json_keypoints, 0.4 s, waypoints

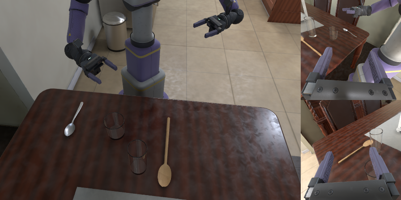R 202 -312 251, 98 21 -7, 20 -97 -11, 68. L 252 117 288, -19 -98 -9, -98 18 5, 68. Camera 728 -544 765, -50 41 -76, 63 78 1
{"right": {"points": [85.1, -337.5, 260.0, 193.2, -269.5, 256.5, 211.0, -355.1, 246.5]}, "left": {"points": [274.8, 234.6, 299.2, 208.9, 125.4, 290.7, 295.3, 109.2, 285.9]}}

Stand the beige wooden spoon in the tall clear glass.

{"right": {"points": [84.5, -337.9, 194.3, 192.6, -269.9, 190.7, 210.3, -355.5, 180.7]}, "left": {"points": [274.8, 234.8, 234.3, 209.0, 125.6, 225.6, 295.4, 109.4, 221.0]}}
